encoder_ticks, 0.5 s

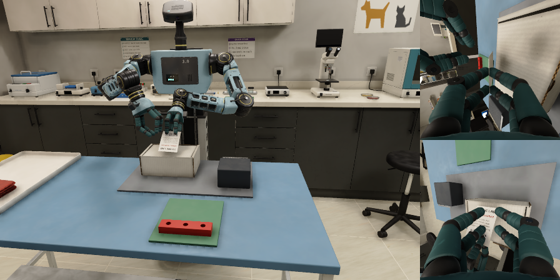R joints 67 17 -57 72 72 -80 136, 596 -11 194, 17 44 -88, 2 -90 -44, 16, tips 19 -16 131, 19 16 131, -19 16 131, -19 -16 131. L joints 43 26 -71 117 -8 -86 73, 528 40 166, 87 -1 -50, -50 1 -87, 0, tips 18 4 130, 19 -8 131, -19 -6 131, -19 5 130. Torso joints 741. Base. Camera 1592 322 514, -94 -11 -33, -11 99 -2
2815,2245,1401,2867,2862,1136,3595,16,19,-16,131,19,16,131,-19,16,131,-19,-16,131,2535,2346,1243,3376,1953,1070,2873,0,18,4,130,19,-8,131,-19,-6,131,-19,5,130,741,0,0,2048

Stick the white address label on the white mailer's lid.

2815,2245,1401,2867,2862,1136,3595,16,19,-16,131,19,16,131,-19,16,131,-19,-16,132,2499,2342,1210,3349,1904,1099,2909,0,18,-6,125,19,8,123,-19,10,123,-19,-7,124,741,0,0,2048
